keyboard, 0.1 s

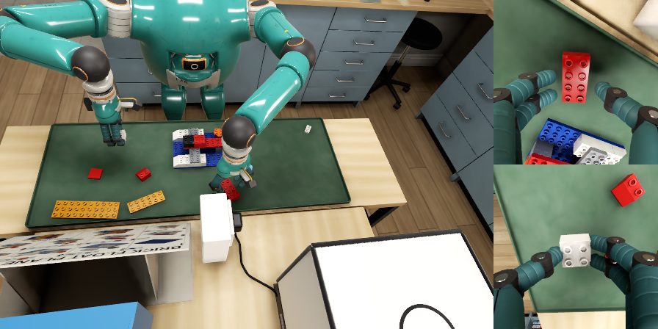R -270 677 512, 0 100 1, 13 1 -99, 25, tips 0 -21 144, 12 21 146, -12 21 146. L 44 730 403, 0 100 0, -84 0 -55, 41, tips 0 30 146, 12 -29 147, -12 -28 146. Base. Camera 778, 10 83 54, 99 -12 0

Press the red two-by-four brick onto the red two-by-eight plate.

R> x15 thumb 0 -1 1 middle 0 -1 0 L> f7 w1 x1
